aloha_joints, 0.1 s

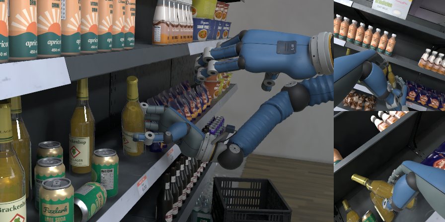R joints 70 6 77 69 -44 67 11, 905 151 132, 71 71 2, 63 -64 45, 62, tips 26 27 198, 36 115 200, 7 114 199, -22 113 194. L joints 160 69 23 145 18 43 -29, 609 232 318, 52 -66 -54, -85 -43 -29, 154, tips 26 17 196, 37 -167 199, 7 -168 200, -22 -169 194. Torso joints 439. Camera 493 1281 426, 26 -94 -20, -96 -28 5
[2.796, 1.204, 0.405, 2.534, 0.322, 0.759, -0.504, 1.00, 0.026, 0.017, 0.196, 0.037, -0.167, 0.199, 0.007, -0.168, 0.200, -0.022, -0.169, 0.194, 1.224, 0.113, 1.352, 1.201, -0.768, 1.163, 0.185, 0.40, 0.026, 0.027, 0.198, 0.036, 0.115, 0.200, 0.007, 0.114, 0.199, -0.022, 0.113, 0.194, 0.439]

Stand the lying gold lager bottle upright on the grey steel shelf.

[2.795, 1.204, 0.406, 2.535, 0.320, 0.759, -0.503, 1.00, 0.026, 0.017, 0.196, 0.037, -0.167, 0.199, 0.007, -0.168, 0.200, -0.022, -0.169, 0.194, 1.159, 0.024, 1.411, 1.088, -0.772, 1.282, 0.272, 0.31, 0.028, 0.058, 0.192, 0.036, 0.100, 0.197, 0.007, 0.107, 0.197, -0.021, 0.109, 0.193, 0.439]
